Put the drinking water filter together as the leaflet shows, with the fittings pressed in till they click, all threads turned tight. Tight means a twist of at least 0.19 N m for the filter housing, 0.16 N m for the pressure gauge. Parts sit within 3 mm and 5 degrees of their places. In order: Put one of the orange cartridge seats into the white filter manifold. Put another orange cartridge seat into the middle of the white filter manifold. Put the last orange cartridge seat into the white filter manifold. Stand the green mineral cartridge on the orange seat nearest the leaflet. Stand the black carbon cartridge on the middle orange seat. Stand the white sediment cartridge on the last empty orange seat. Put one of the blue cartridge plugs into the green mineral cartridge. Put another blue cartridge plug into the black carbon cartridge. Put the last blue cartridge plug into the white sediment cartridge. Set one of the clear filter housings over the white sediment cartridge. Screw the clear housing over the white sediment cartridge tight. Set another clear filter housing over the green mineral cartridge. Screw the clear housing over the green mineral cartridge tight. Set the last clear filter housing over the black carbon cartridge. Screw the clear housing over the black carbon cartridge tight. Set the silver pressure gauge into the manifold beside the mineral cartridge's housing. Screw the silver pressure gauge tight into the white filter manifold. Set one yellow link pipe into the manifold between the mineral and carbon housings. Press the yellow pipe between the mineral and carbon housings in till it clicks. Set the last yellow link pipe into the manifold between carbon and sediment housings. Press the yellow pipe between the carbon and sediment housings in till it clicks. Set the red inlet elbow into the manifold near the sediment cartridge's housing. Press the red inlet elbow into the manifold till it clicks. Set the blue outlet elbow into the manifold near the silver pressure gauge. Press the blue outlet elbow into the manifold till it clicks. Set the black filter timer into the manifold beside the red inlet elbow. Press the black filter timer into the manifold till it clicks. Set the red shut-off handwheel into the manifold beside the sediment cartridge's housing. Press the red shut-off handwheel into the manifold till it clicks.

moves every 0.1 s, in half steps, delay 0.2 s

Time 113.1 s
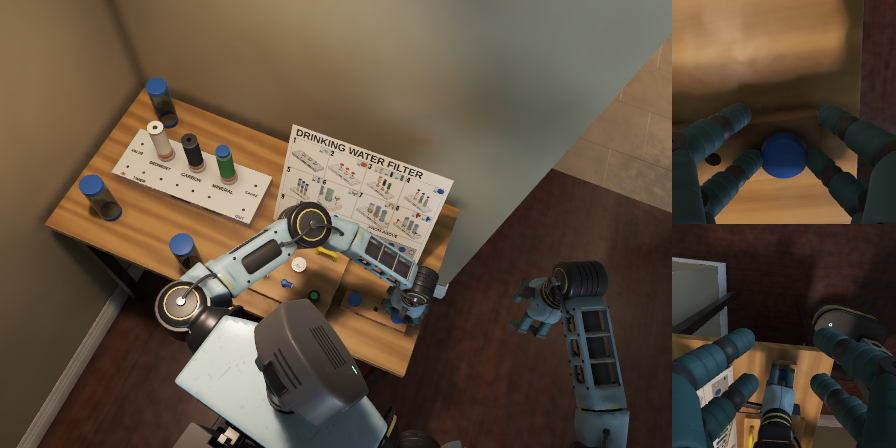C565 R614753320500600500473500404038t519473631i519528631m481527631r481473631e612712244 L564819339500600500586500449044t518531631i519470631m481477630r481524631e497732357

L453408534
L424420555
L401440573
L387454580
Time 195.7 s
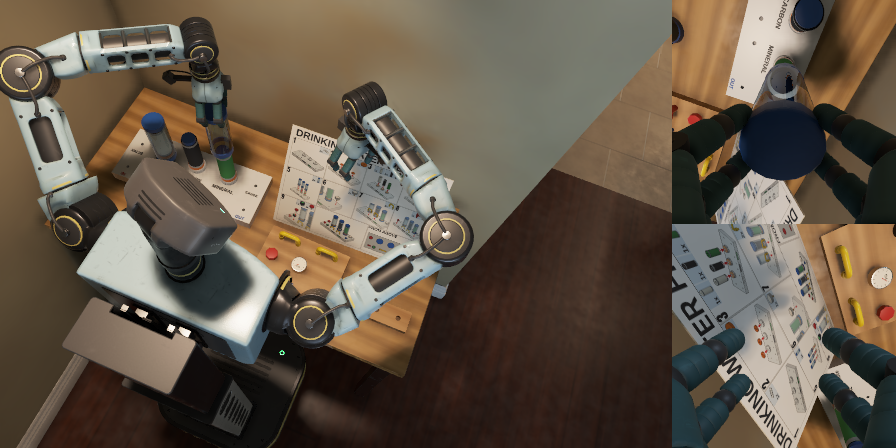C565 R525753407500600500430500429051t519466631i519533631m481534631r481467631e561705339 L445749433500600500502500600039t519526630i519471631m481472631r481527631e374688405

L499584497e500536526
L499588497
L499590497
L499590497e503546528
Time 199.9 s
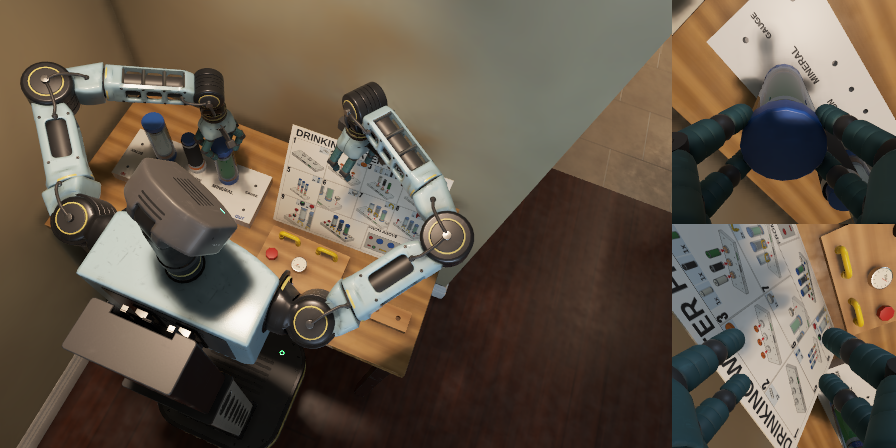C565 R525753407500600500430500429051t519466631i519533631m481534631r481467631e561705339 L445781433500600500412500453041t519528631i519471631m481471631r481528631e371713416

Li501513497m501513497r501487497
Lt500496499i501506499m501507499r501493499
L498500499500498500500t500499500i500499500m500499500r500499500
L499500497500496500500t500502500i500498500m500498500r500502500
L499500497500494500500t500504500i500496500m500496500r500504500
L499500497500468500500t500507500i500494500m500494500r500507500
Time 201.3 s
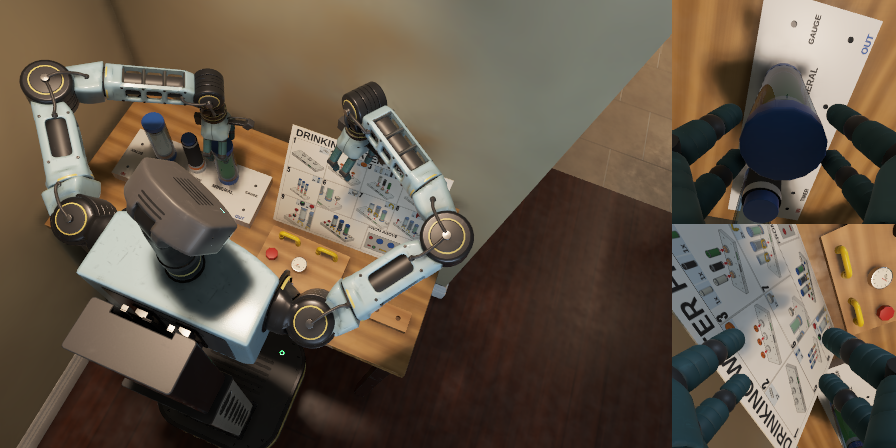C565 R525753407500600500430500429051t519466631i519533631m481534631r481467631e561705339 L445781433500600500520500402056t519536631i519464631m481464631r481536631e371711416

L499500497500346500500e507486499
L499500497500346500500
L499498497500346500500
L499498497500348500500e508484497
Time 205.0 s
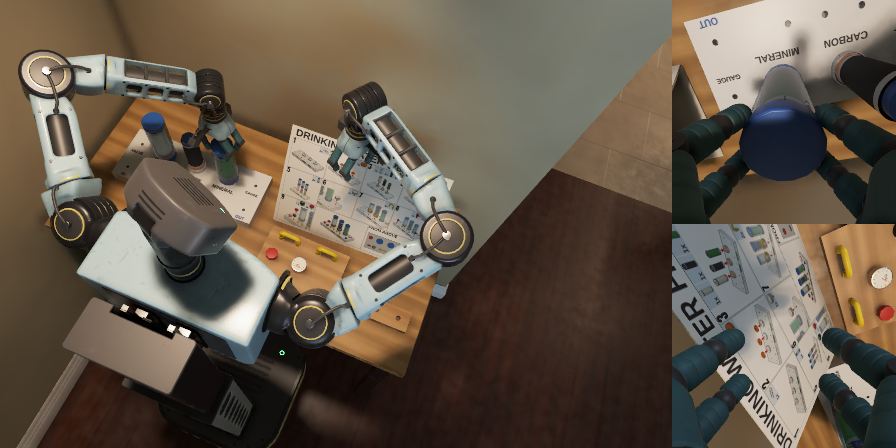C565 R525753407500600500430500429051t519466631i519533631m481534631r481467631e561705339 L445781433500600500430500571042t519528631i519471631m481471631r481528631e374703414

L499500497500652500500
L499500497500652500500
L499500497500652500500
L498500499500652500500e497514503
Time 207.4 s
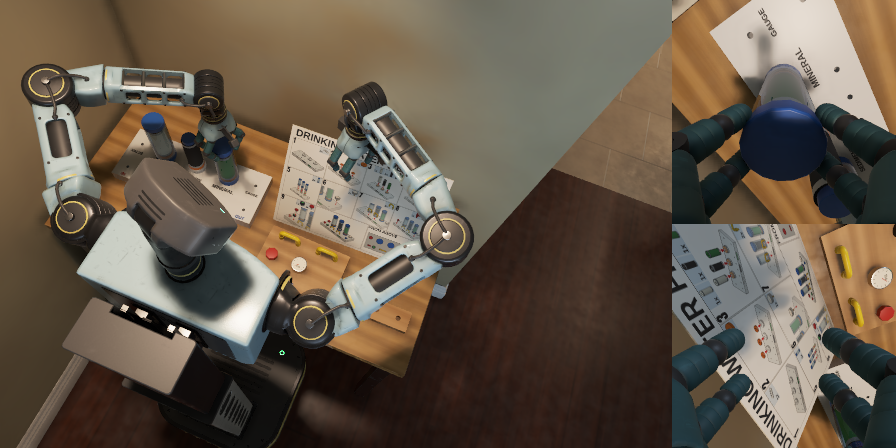C565 R525753407500600500430500429051t519466631i519533631m481534631r481467631e561705339 L445782433500600500414500448041t519528631i519471631m481471631r481528631e371716417

L499498497500502500500e504492500
hold
hold
hold
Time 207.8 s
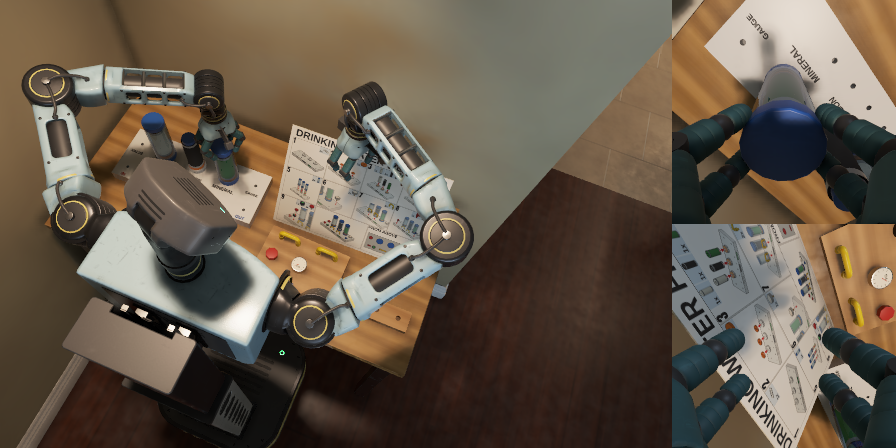C565 R525753407500600500430500429051t519466631i519533631m481534631r481467631e561705339 L445782433500600500412500453041t519528631i519471631m481471631r481528631e371715416

hold
Lt500496499i500507499m500507499r500493499
L499498497500498500500t500501500i500501500m500501500r500501500
L499498497500494500500t500502500i500498500m500498500r500502500
L499500497500484500500t500504500i500496500m500496500r500504500
L499500497500446500500t500506500i500494500m500494500r500506500
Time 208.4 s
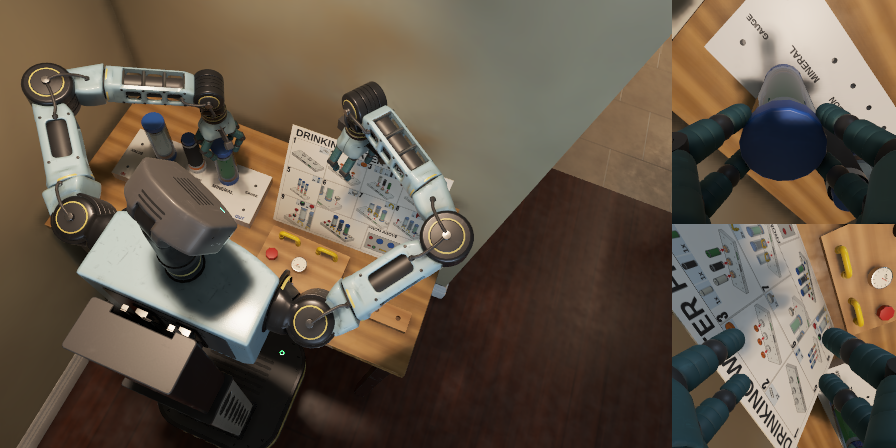C565 R525753407500600500430500429051t519466631i519533631m481534631r481467631e561705339 L445781433500600500412500453044t519530631i519470631m481470631r481529631e371714416

L498500499500402500500t499505500i500494500m500494500r500506500
L498498499500370500500i500497500m500497500r500504500
L498498499500354500500e504490500
L499498497500348500500
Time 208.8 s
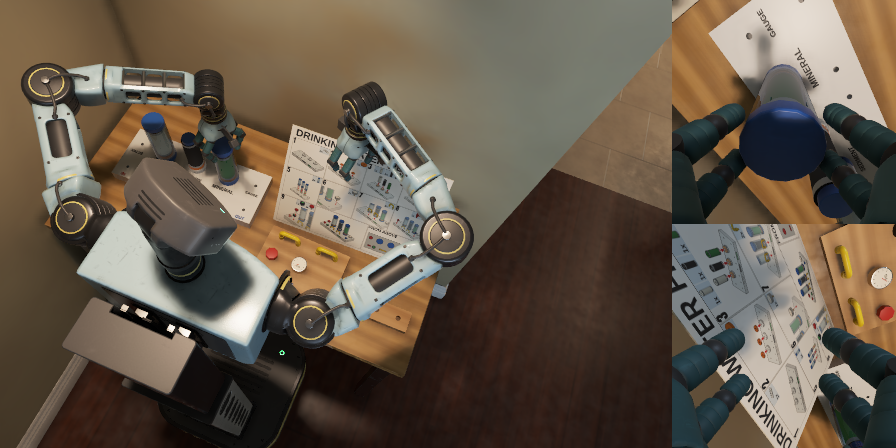C565 R525753407500600500430500429051t519466631i519533631m481534631r481467631e561705339 L445782433500600500432500427055t519535631i519464631m481464631r481535631e371714416

L501500498502346501500
L501498498502346501500e507486499
L499500497500346500500
L499498497500348500500
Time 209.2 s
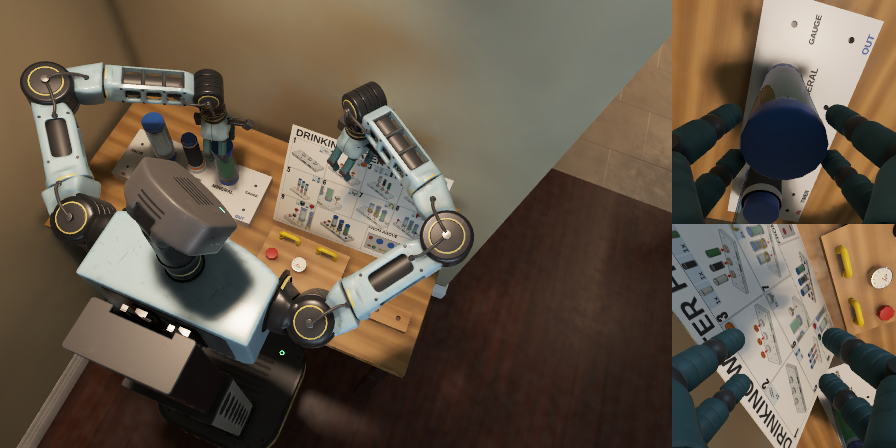C565 R525753407500600500430500429051t519466631i519533631m481534631r481467631e561705339 L445782433500600500509500400055t518536631i519464631m481464631r481536631e371713416

L499498497500348500500
L499498497500348500500e505486498
L499500497502346501500
L499498497502346501500
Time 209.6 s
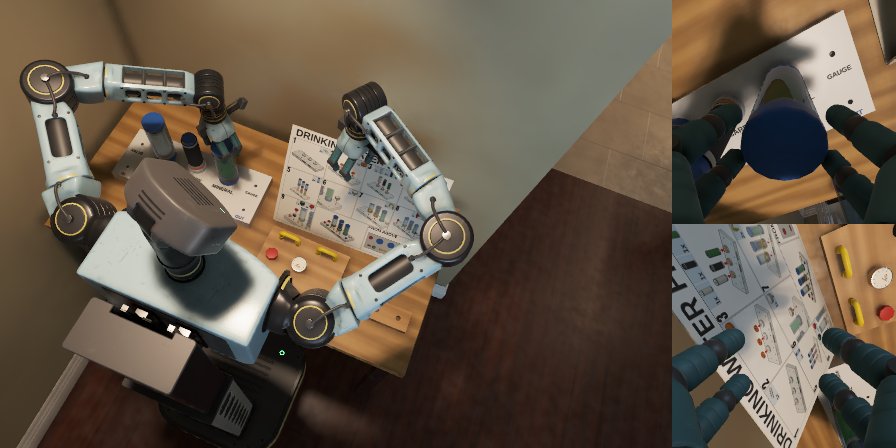C565 R525753407500600500430500429051t519466631i519533631m481534631r481467631e561705339 L445781433500600500581500441055t518536631i519464631m481464631r481536631e372711416

L499500497500346500500
L501498498500346500500e507486499
L498500499500346500500
L498498499500346500500
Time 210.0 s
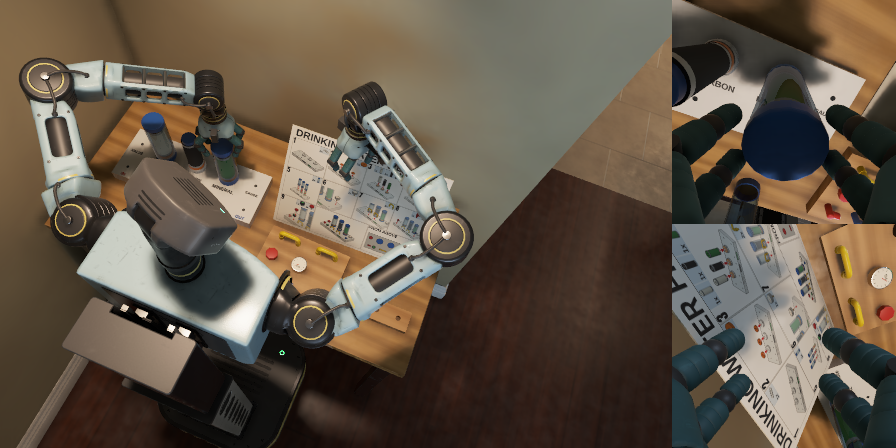C565 R525753407500600500430500429051t519466631i519533631m481534631r481467631e561705339 L445781433500600500597500523055t518536631i519464631m481464631r481536631e372709415

L499498497500346500500
L501498498500346500500e510482498
L501500498500348500500
L499500497499348502500
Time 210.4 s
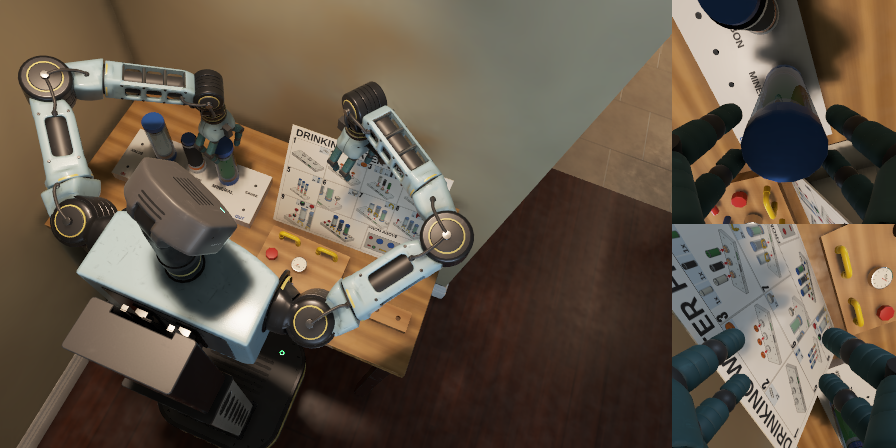C565 R525753407500600500430500429051t519466631i519533631m481534631r481467631e561705339 L445781433500600500546500589055t518536631i519464631m481464631r481536631e373707415

L499498497500346500500
L499498497500346500500e511482496
L498498499500346500500
L498500499500346500500
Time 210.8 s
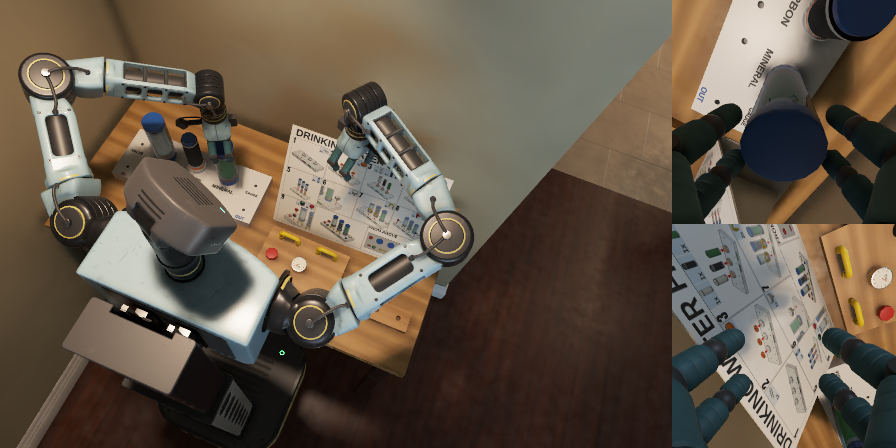C565 R525753407500600500430500429051t519466631i519533631m481534631r481467631e561705339 L445782433500600500464500593055t518536631i519464631m481464631r481536631e374704414

L498498499500354500500
L499500497500394500500
hold
hold
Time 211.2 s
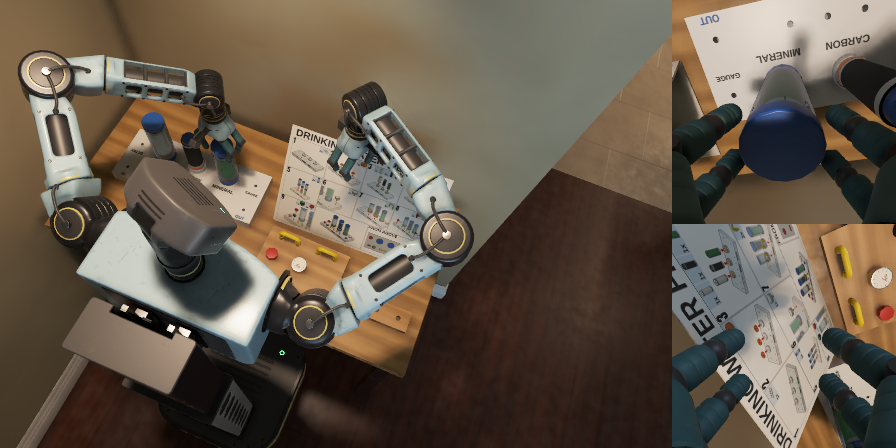C565 R525753407500600500430500429051t519466631i519533631m481534631r481467631e561705339 L445782433500600500406500535055t518536631i519464631m481464631r481536631e375701413

L499498497500494500500
hold
hold
hold
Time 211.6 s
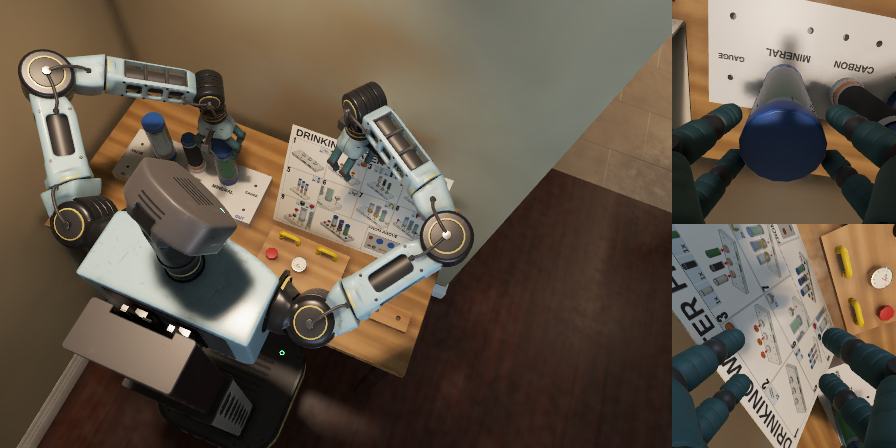C565 R525753407500600500430500429051t519466631i519533631m481534631r481467631e561705339 L445781433500600500402500519055t518536631i519464631m481464631r481536631e375701413

Lt500495500i500505500m500505500r500495500
Le507494499
Lt500495500i500505500m500505500r500495500
Lt500495500i500505500m500505500r500495500
Lt500495500i500505500m500505500r500495500
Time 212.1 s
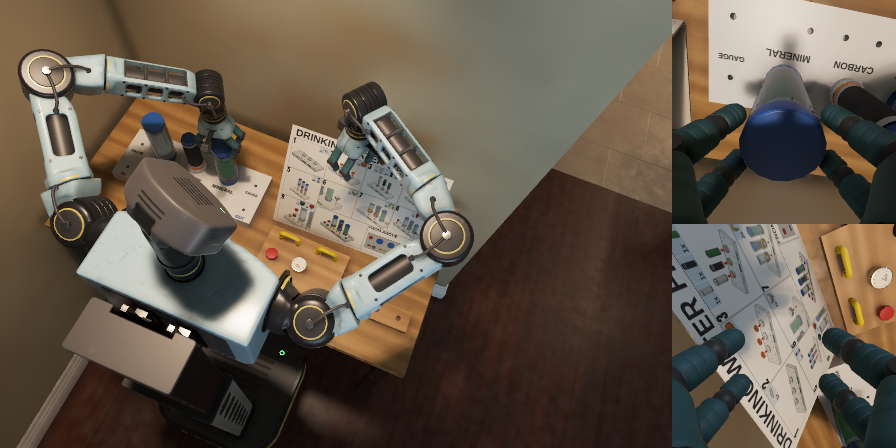C565 R525753407500600500430500429051t519466631i519533631m481534631r481467631e561705339 L445781433500600500402500519046t518531631i519468631m481468631r481531631e375700413

Lt500498500i500505500m500501500r500495500
L498500499500512500500t500498499i500504499m500505499r500496499
L498500499500532500500t500494499i500510498m500510498r500491498
L498500499500570500500t500491498i500515497m500515497r500486497
L499500497500608500500i500514497
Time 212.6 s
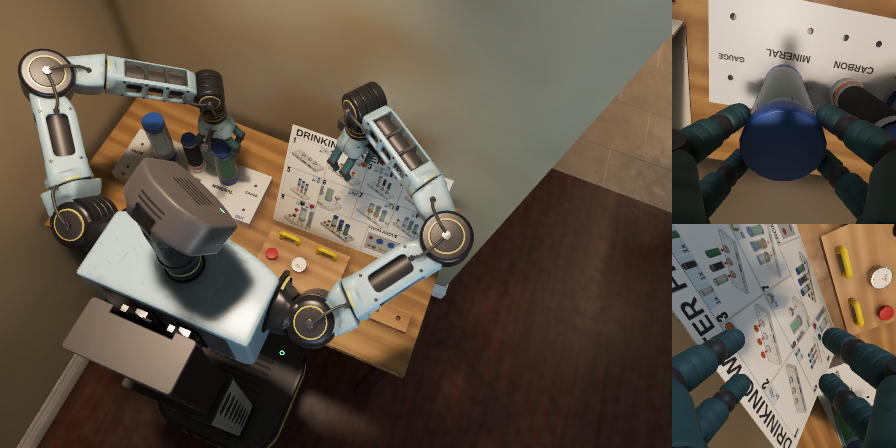C565 R525753407500600500430500429051t519466631i519533631m481534631r481467631e561705339 L445781433500600500403500525043t519529631i519470631m481469631r481529631e375700413

L499500497500634500500m500514497
L499500497500646500500
L499500497500650500500e498516506
L499500497500650500500
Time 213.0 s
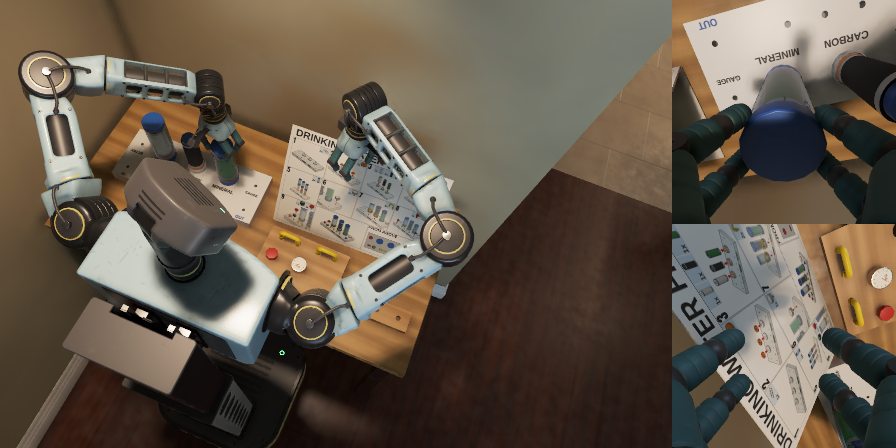C565 R525753407500600500430500429051t519466631i519533631m481534631r481467631e561705339 L445782433500600500431500572041t519528631i519471631m481470631r481528631e374704414

L499500497500652500500
L499500497500652500500
L499500497500652500500e498516506
L499500497500652500500
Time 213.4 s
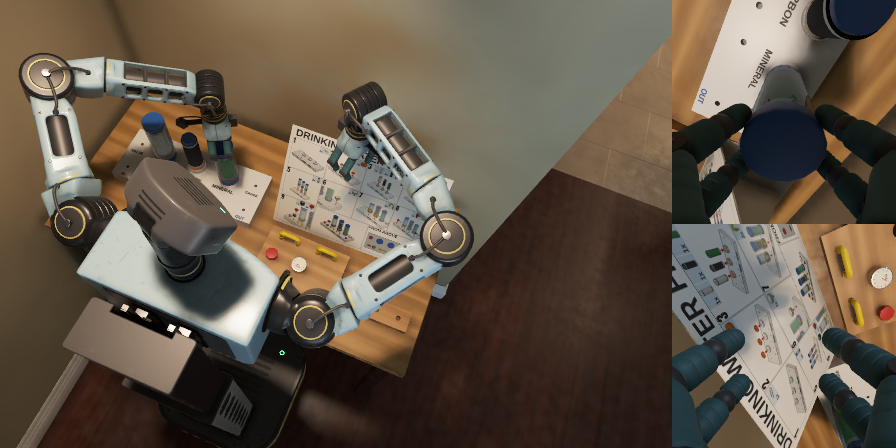C565 R525753407500600500430500429051t519466631i519533631m481534631r481467631e561705339 L445782433500600500518500598041t519528631i519471631m481470631r481529631e373706415

L499500497500650500500
L499500497500650500500e497512503
L497500497500650500500
L497500497500652500500
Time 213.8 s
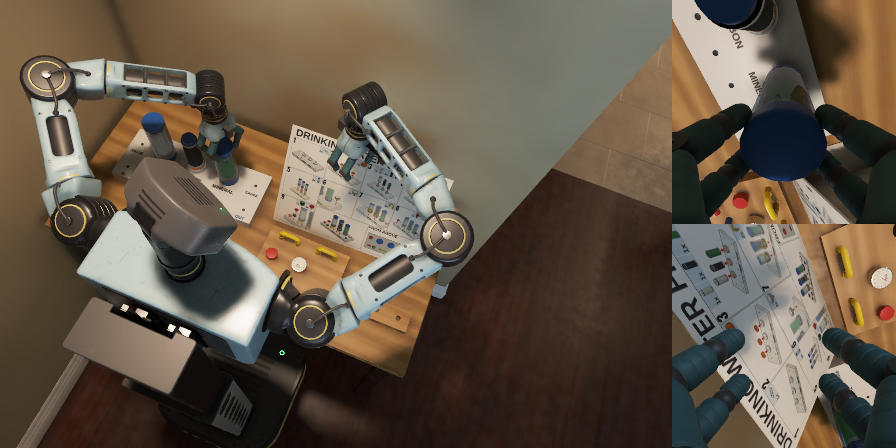C565 R525753407500600500430500429051t519466631i519533631m481534631r481467631e561705339 L445782433500600500585500552041t519528631i519471631m481471631r481529631e372709415

L497500497500652500500
L497500497500652500500e497512503
L496500498500652500500
L496500498500652500500
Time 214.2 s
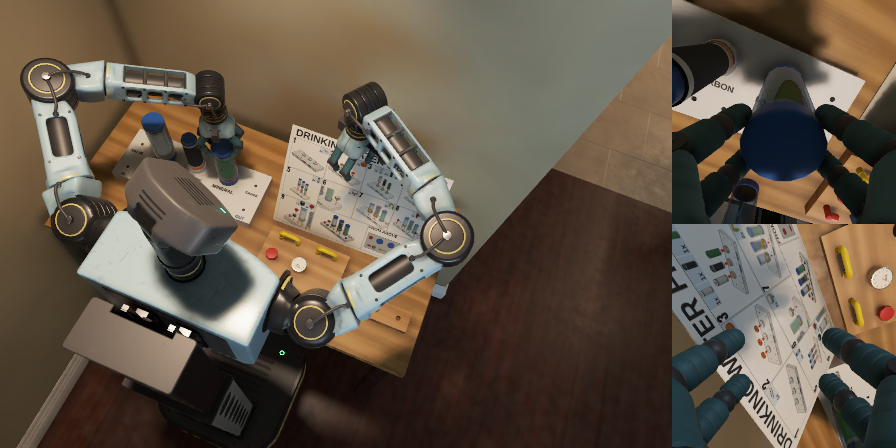C565 R525753407499600500430500429051t519466631i519533631m481534631r481467631e561705339 L445782433500600500596500471041t519528631i519471631m481471631r481529631e372711416

L496500498500652500500e499508502
L496500498500650500500
L498500499500650500500
L498500499500652500500
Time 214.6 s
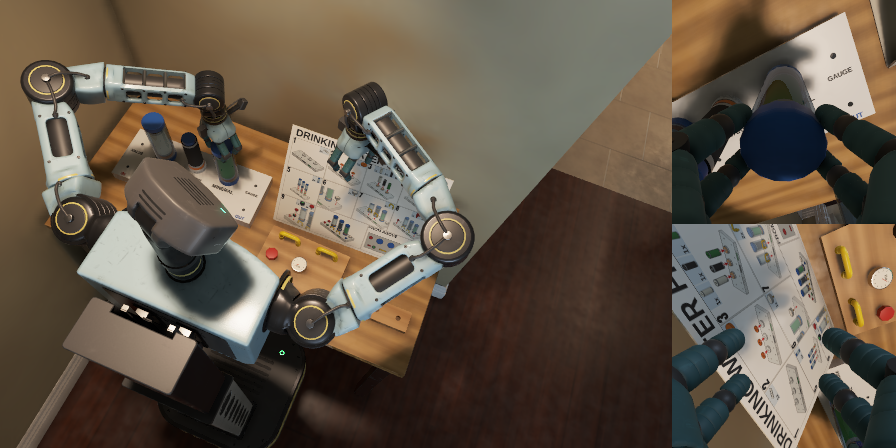C565 R525753406499600500430500429051t519466631i519533631m481534631r481467631e561705339 L445782433500600500551500414041t519528631i519471631m481471631r481529631e371712416

L498500499500652500500e501508503
L498500499500652500500
L498500499500652500500
L498500499500644500500
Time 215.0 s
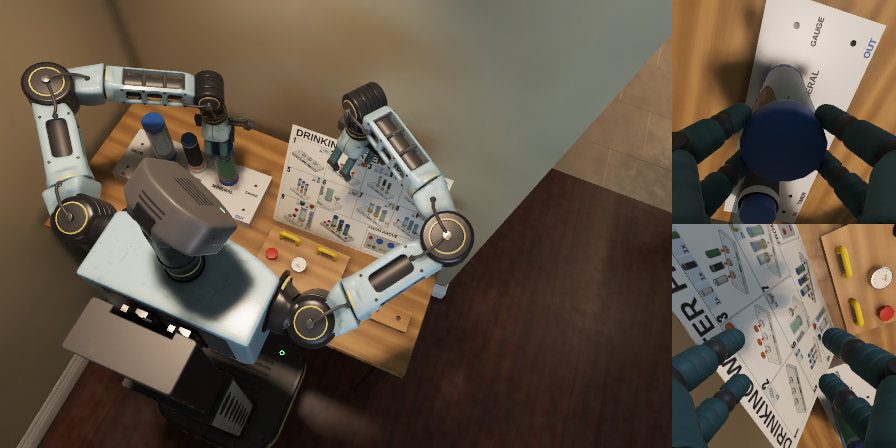C565 R525753406500600500430500429051t519466631i519533631m481534631r481467631e561705339 L445782433500600500460500408041t519528631i519471631m481471631r481529631e371714416

L498500499500604500500
L498500499500558500500
hold
hold
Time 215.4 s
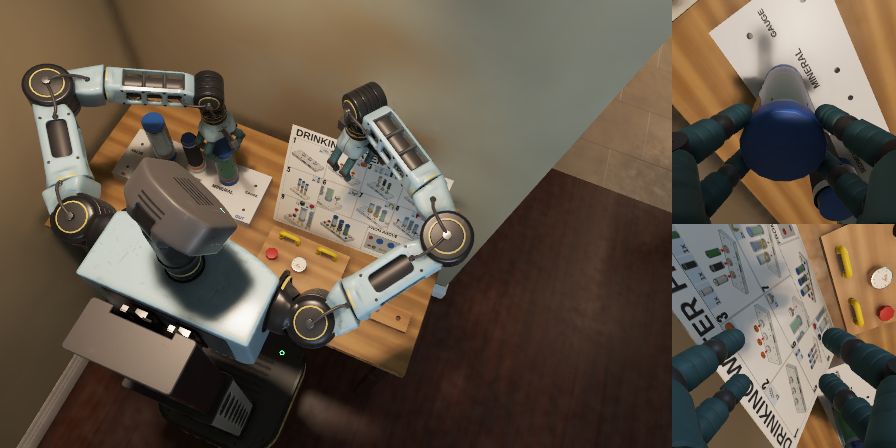C565 R525753407500600500430500429051t519466631i519533631m481534631r481467631e561705339 L445782433500600500414500448041t519528631i519471631m481471631r481529631e371716417

L498500499500502500500
hold
hold
hold
Lt500496500i500507499m500507499r500493499
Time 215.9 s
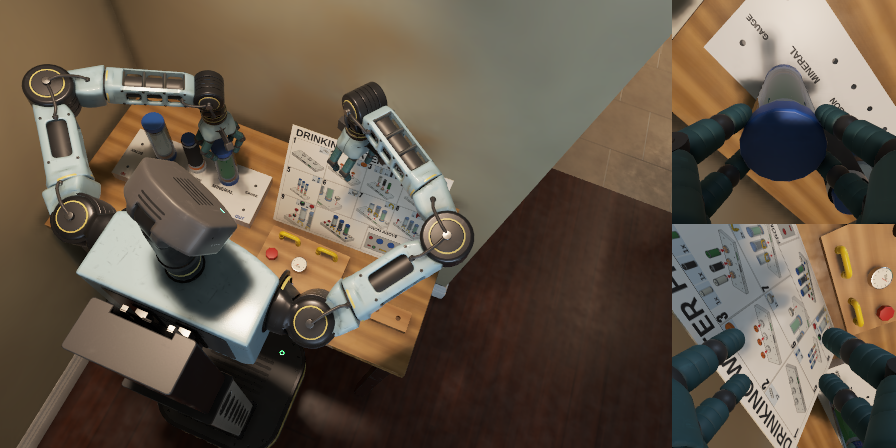C565 R525753406500600500430500429051t519466631i519533631m481534631r481467631e561705339 L445782433500600500412500453041t519528631i519471631m481471631r481529631e371716417

L498498499500498500500t500499500i500499500m500499500r500501500
L498498499500494500500t500502500i500498500m500498500r500502500
L499500497500484500500t500504500i500496500m500496500r500504500
L499500497500446500500t500506500i500494500m500495500r500506500e504492500
L499500497500404500500t500506500m500495500
L499498497500372500500t500504500i500497500m500497500
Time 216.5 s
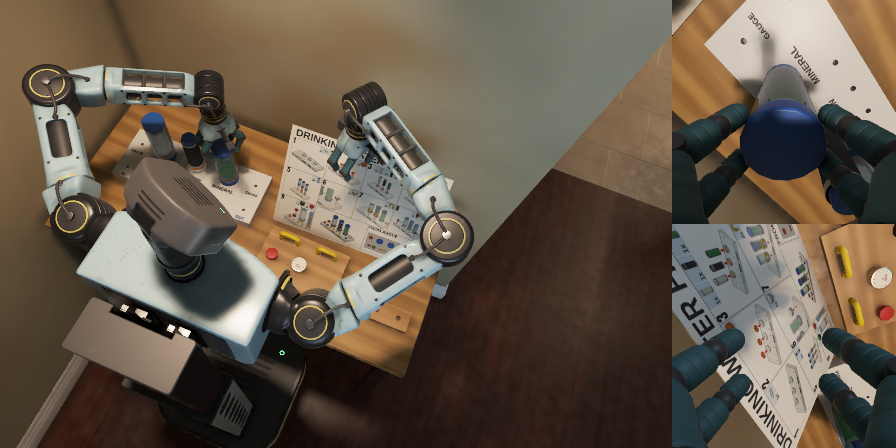C565 R525753407500600500430500429051t519466631i519533631m481534631r481467631e561705339 L445782433500600500420500440051t519533631i519466631m481466631r481533631e371715417

L501498498500356500500t500501500m500499500r500501500e503490499
L499498497500350500500
L499500497500348500500
L499498497502348501500e507486499
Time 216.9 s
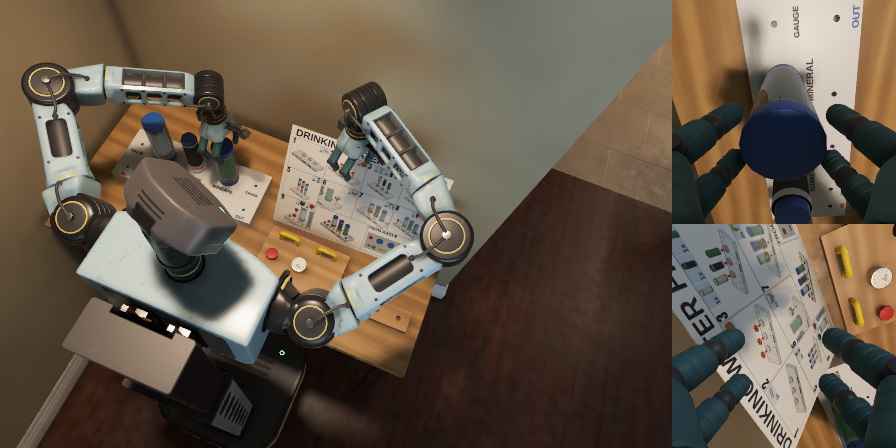C565 R525753407500600500430500429051t519466631i519533631m481534631r481467631e561705339 L445782433500600499476499403055t519536631i519464631m481464631r481535631e371714416

L499498497502348501500
L499498497502350501500
L501498498500350500500
L499500497500348500500e504492500
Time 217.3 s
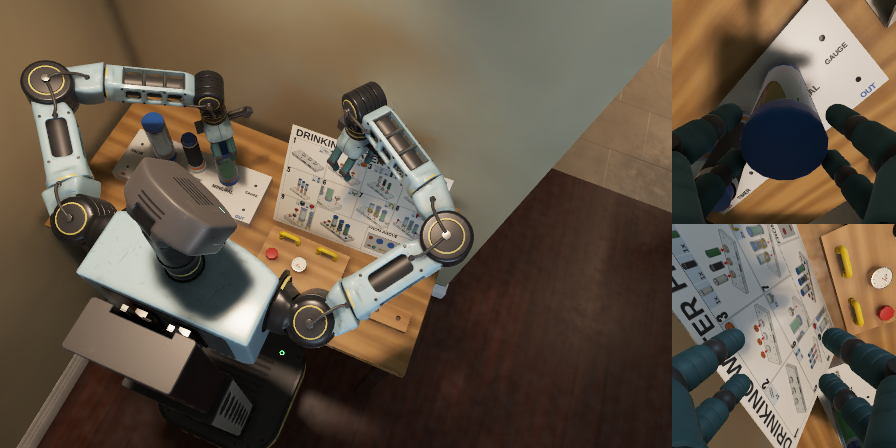C565 R525753407500600500430500429051t519466631i519533631m481534631r481467631e561705339 L445782433500600500565500424055t519536631i519464631m481464631r481535631e371712416

L498500499500348500500
L498500499500348500500e505484498
L499498497500348500500
L501498498502348501500
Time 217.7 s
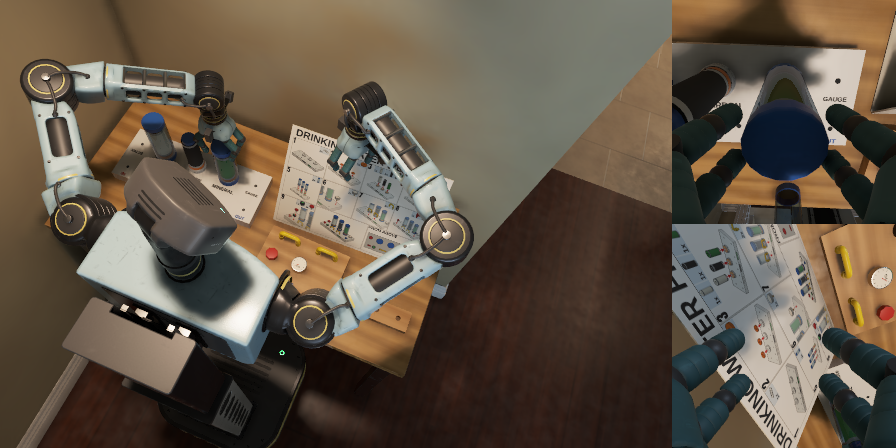C565 R525753407500600500430500429051t519466631i519533631m481534631r481467631e561705339 L445782433500600500600500499055t519536631i519464631m481464631r481535631e372711416

L499498497502348501500
L499498497500350500500e508484497
L499500497500356500500
L501500498500396500500
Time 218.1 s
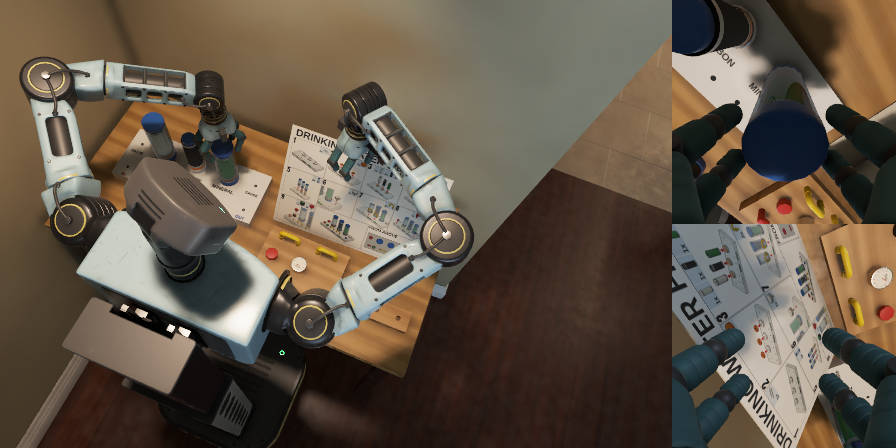C565 R525753407500600500430500429051t519466631i519533631m481534631r481467631e561705339 L445782433500600500575500566055t519536631i519464631m481464631r481535631e372708415

L501498498500440500500
hold
hold
hold
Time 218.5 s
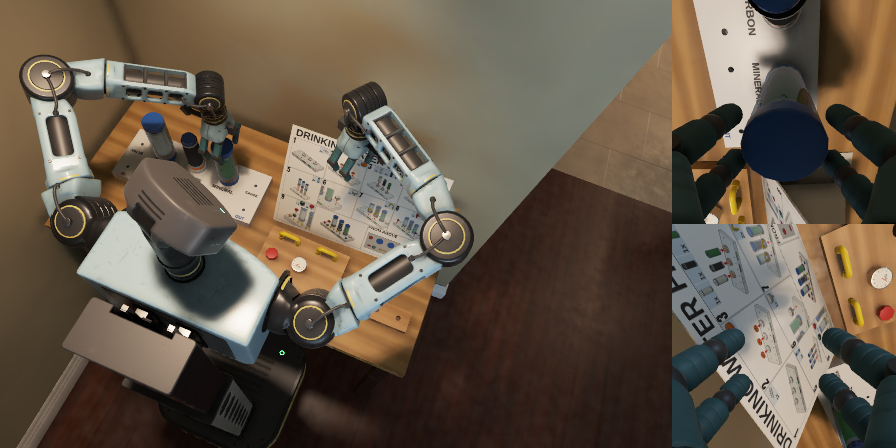C565 R525753407500600500430500429051t519466631i519533631m481534631r481467631e561705339 L445782433500600500537500593055t519536631i519464631m481464631r481535631e373707415

L498500499
hold
hold
L498500499
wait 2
Lt500495500i500505500m500505500r500495500
hold
Lt500495500i500505500m500505500r500495500
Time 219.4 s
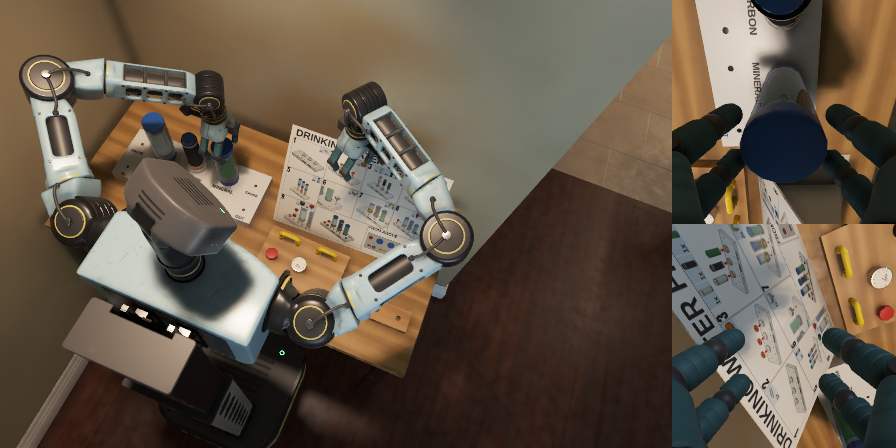C565 R525753407500600500430500429051t519466631i519533631m481534631r481467631e561705339 L445782433500600500537500593054t519535631i519465631m481465631r481535631e373707415

Lt500495500i500505500m500505500r500495500
Lt500495500i500505500m500505500r500495500
L499500497500502500500t499500500i500505500m500500499r500500499
L499500497500514500500t500498499i500504499m500504499r500496499
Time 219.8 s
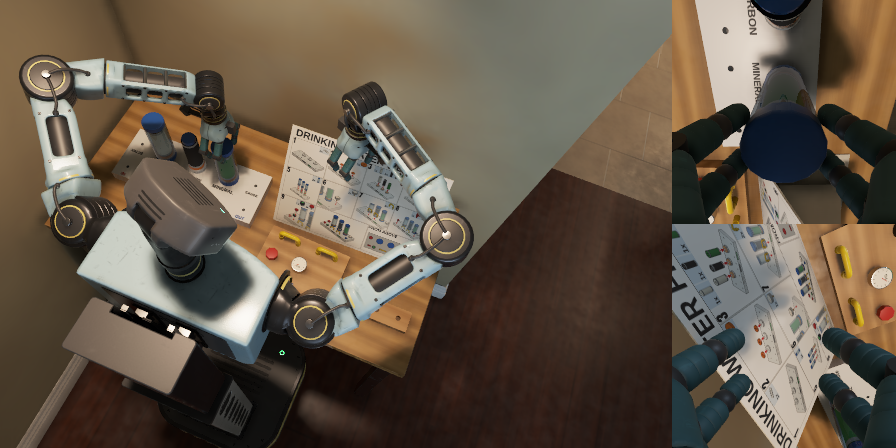C565 R525753407500600500430500429051t519466631i519533631m481534631r481467631e561705339 L445782433500600500537500593043t519529631i519470632m481469632r481530631e373707415

L499500497500532500500t500494499i500509498m500510498r500490498
L498500499500572500500t500490498i500513497m500515497r500485497
L498500499500610500500i500513497r500485497
L499500497500638500500i500513497e498512504
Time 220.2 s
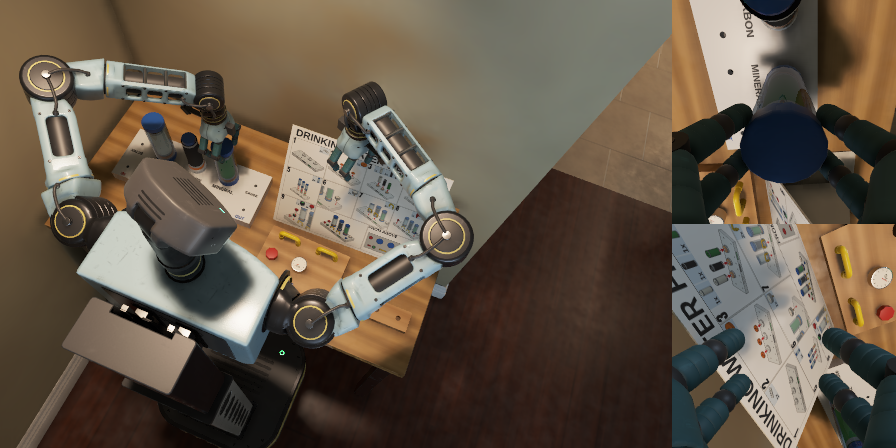C565 R525753407500600500430500429051t519466631i519533631m481534631r481467631e561705339 L445782433500600500558500582040t519528631i519472631m481470631r481530631e373708415

L499500497500650500500
L499500497500654500500
L497498497500654500500
L497500497500656500500e499508502
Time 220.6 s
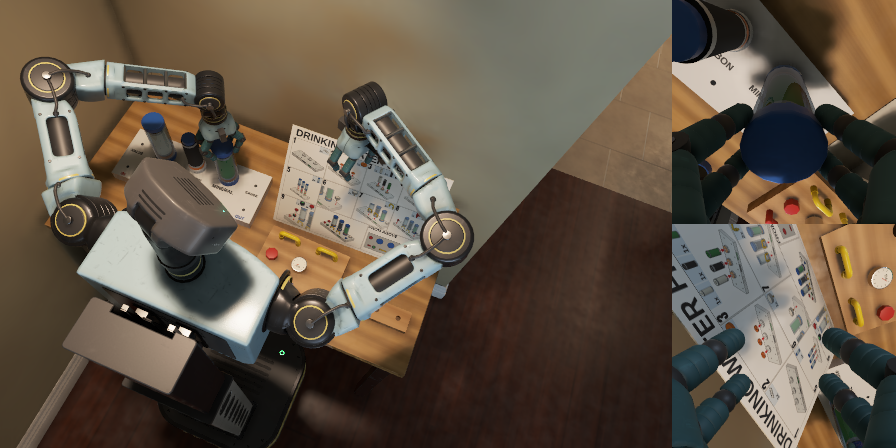C565 R525753407500600500430500429051t519466631i519533631m481534631r481467631e561705339 L445783433500600500599500513040t519528631i519472631m481470631r481529631e372710416

L497500497501656498500
L497500497501656498500
L496500498500656500500
L496500498500656500500
